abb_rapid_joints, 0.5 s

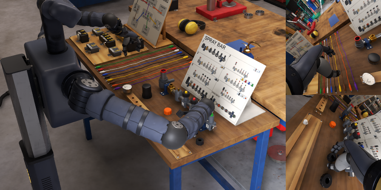R joints 66 49 -84 86 103 -50 -51, 540 -189 876, 0 0 -100, 25 97 -1, 44, tips 15 18 125, 24 76 125, 6 76 125, -10 40 66, -21 39 60. L joints 93 76 -91 124 59 -73 63, 496 327 1062, 0 0 -100, -98 -18 0, 60, tips 15 -9 124, 24 -84 125, 6 -85 126, -10 -40 66, -21 -39 60. Torso joints 741. Base. Camera -232 -1348 1985, 35 76 -55, 89 -45 -5
T_ROB_R: MoveAbsJ [65.7,49.4,-84.0,86.5,103.3,-49.6,-50.6], vmax, fine, tool0;
T_ROB_R: g_MoveTo 43.8;
T_ROB_R: Set_thumb [15.3,17.6,124.6];
T_ROB_R: Set_index [24.0,76.4,125.1];
T_ROB_R: Set_middle [5.9,76.4,125.1];
T_ROB_R: Set_ring [-10.0,40.1,66.1];
T_ROB_R: Set_little [-21.4,39.2,59.5];
T_ROB_L: MoveAbsJ [93.4,76.1,-90.7,124.2,59.5,-73.0,63.2], vmax, fine, tool0;
T_ROB_L: g_MoveTo 60.4;
T_ROB_L: Set_thumb [14.7,-9.0,124.4];
T_ROB_L: Set_index [23.9,-84.0,125.4];
T_ROB_L: Set_middle [5.9,-84.6,125.5];
T_ROB_L: Set_ring [-10.3,-40.2,66.2];
T_ROB_L: Set_little [-21.2,-39.5,59.8];
Set_torso [741.1];
Set_base [0.0,0.0,0.0];

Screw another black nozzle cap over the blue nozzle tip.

T_ROB_R: MoveAbsJ [65.7,49.5,-84.0,86.6,103.2,-49.5,-50.6], vmax, fine, tool0;
T_ROB_R: g_MoveTo 26.1;
T_ROB_R: Set_thumb [15.4,27.2,124.6];
T_ROB_R: Set_index [24.0,68.4,125.0];
T_ROB_R: Set_middle [5.9,66.6,125.1];
T_ROB_R: Set_ring [-10.1,40.7,65.3];
T_ROB_R: Set_little [-20.8,39.3,58.9];
T_ROB_L: g_MoveTo 60.1;
T_ROB_L: Set_index [23.9,-84.2,125.4];
T_ROB_L: Set_middle [5.9,-84.7,125.5];
T_ROB_L: Set_ring [-10.3,-40.2,66.1];
T_ROB_L: Set_little [-21.7,-39.3,59.2];
Set_base [-0.2,0.0,0.0];
